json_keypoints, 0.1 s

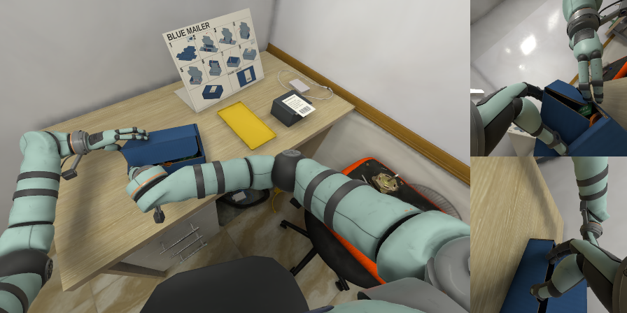R 455 145 82, 54 -25 -80, 42 91 0, 53, tips 13 7 104, 18 72 105, 4 72 106. L 540 189 113, 11 -65 -75, -10 75 -66, 81, tips 6 10 101, 17 -89 104, 3 -90 105. Base. Head -12 47. Camera 145 -16 573, 55 -14 -82, -20 -98 3
{"right": {"points": [390.3, 175.8, 177.8, 439.8, 112.1, 81.7, 470.8, 178.4, 81.5], "thumb": [12.7, 6.5, 104.3], "index": [17.5, 72.2, 105.2], "middle": [3.5, 72.4, 105.6]}, "left": {"points": [526.7, 266.8, 204.0, 534.7, 226.7, 80.5, 545.1, 151.5, 146.5], "thumb": [5.7, 9.9, 100.6], "index": [17.5, -89.1, 103.9], "middle": [3.5, -89.7, 105.4]}, "base": [0.0, 0.0, 0.000], "head": [-0.209, 0.819]}

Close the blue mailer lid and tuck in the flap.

{"right": {"points": [405.9, 173.5, 186.2, 446.7, 112.9, 84.0, 478.6, 180.3, 83.9], "thumb": [12.3, 6.9, 104.3], "index": [17.5, 72.0, 105.2], "middle": [3.0, 75.4, 105.0]}, "left": {"points": [526.8, 267.1, 193.0, 533.4, 223.8, 70.5, 544.8, 150.4, 138.4], "thumb": [14.8, 13.9, 99.7], "index": [18.3, -89.3, 104.7], "middle": [2.9, -89.8, 105.3]}, "base": [0.0, 0.1, 0.000]}
